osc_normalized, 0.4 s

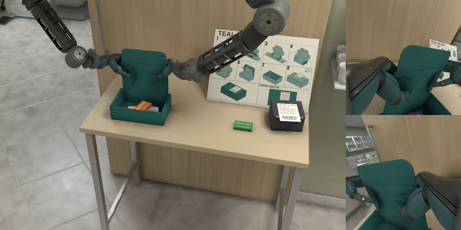R 125 -9 949, -18 75 -64, 94 33 13, 12, tips 15 37 122, 20 65 125, 4 62 124, -12 62 122. L 106 103 948, 7 -78 -62, -99 1 -11, 12, tips 14 -35 123, 21 -64 125, 4 -61 124, -13 -61 121. Base. Camera -1166 -656 1807, 74 33 -59, 40 -92 -1

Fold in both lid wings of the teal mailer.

[-0.025, -0.064, 0.012, 0.000, 0.000, 0.000, 0.04, 0.000, -0.148, 0.015, 0.007, 0.092, 0.003, 0.000, 0.071, 0.008, 0.000, 0.077, 0.000, -0.045, 0.053, 0.010, 0.000, 0.000, 0.000, 0.09, 0.002, 0.134, 0.012, 0.000, -0.080, 0.004, 0.000, -0.071, 0.010, 0.000, -0.087, 0.000, 0.000, 0.000, 0.000]
